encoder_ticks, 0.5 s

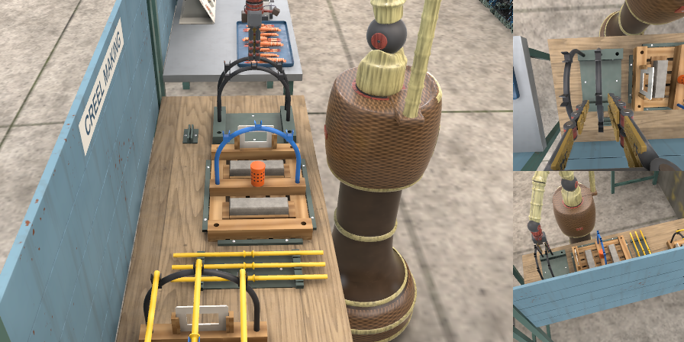R joints 36 7 36 96 0 41 -36, 452 -303 343, 0 0 -100, 0 100 0, 40. Torso joints 378. Base. Camera 532 1703 1324, -4 -79 -61, -100 4 1
2456,2128,2457,3139,2052,2512,1640,40,378,0,0,2048

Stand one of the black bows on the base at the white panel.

2455,2144,2469,3137,2052,2486,1640,40,378,0,0,2048
